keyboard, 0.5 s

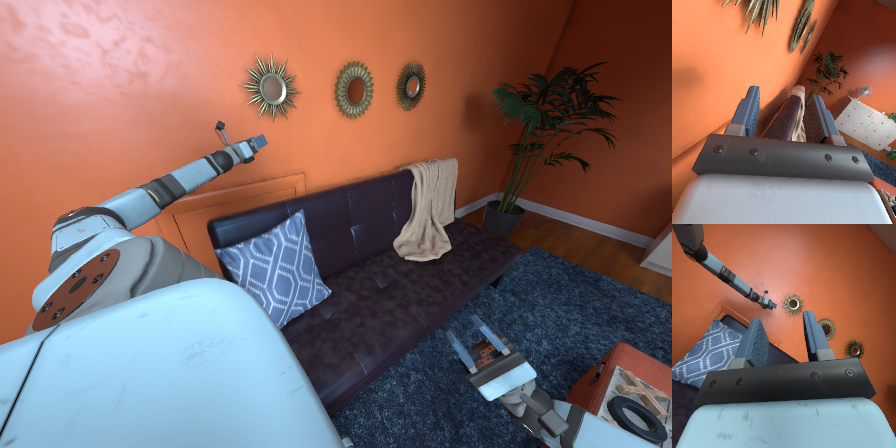R 240 383 246, -64 -64 42, 74 -65 15, 45. L -304 175 912, 54 -24 80, 77 -24 -59, 55. Camera 1247, 0 52 86, 100 0 0

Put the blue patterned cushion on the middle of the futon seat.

L> d42 f56 w28 k9 q7 j3
